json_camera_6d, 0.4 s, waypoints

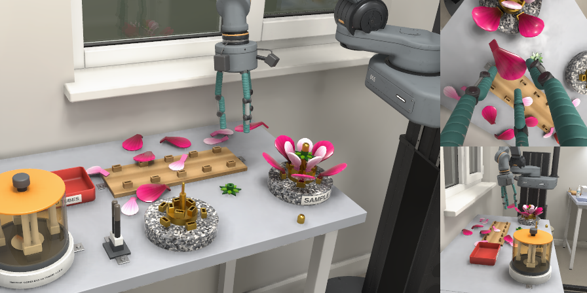R 47 -58 1404, 5 94 33, 41 28 -87, 64. Base. Camera 746, 7 -88 -47
{"arm": {"position": [0.047, -0.058, 1.404], "rotation": [0.909, -0.180, 0.376, 0.414, 0.280, -0.866], "gripper": 0.064}, "base": [0.000, 0.000, 0.000]}

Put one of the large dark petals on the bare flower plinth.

{"arm": {"position": [0.029, -0.042, 1.322], "rotation": [0.665, -0.212, 0.716, 0.740, 0.059, -0.670], "gripper": 0.052}, "base": [0.000, 0.000, 0.000]}
